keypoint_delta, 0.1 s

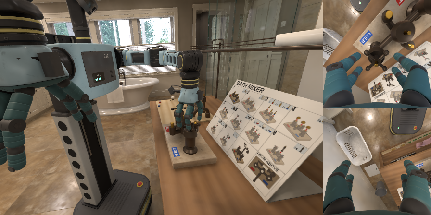R -187 113 212, 0 100 0, 29 0 96, 112, tips 19 -66 131, 19 66 131, -19 66 131, -19 -66 131. L 92 254 499, 0 100 0, 62 0 78, 70, tips 19 43 131, 19 -43 131, -19 -43 131, -19 43 131. Base. Camera 416, -2 36 93, 100 7 0

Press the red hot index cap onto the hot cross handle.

R500500500500500500500500500 L492480541502499504499499495t500500500i500500500m500500500r500500500 B500500500
